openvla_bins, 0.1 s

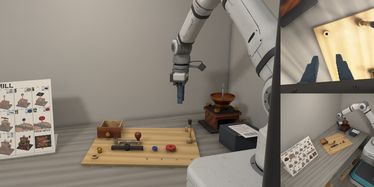R 174 25 1174, 2 96 26, -30 26 -92, 34. Base. Camera 488, -3 -97 -26

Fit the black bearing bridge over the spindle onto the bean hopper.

113 134 118 127 124 127 78 128 128 128
